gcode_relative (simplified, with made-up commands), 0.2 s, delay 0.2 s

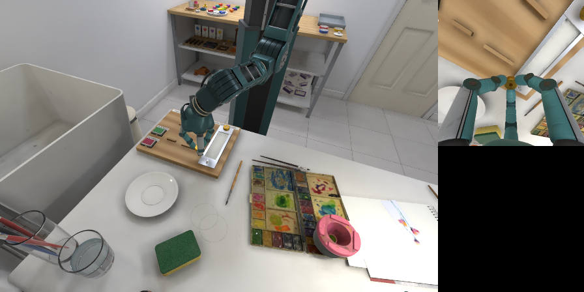R 333 -353 69, -1 1 -100, 47 89 0, 19, tips 0 -18 151, 15 9 151, -15 9 150. Base. Camera 780 -392 539, -67 16 -72, 18 98 5

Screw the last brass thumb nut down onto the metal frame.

G91 G1 X8.0 Y4.5 Z-5.2 A0.0 B0.0 C6.4 S4.2
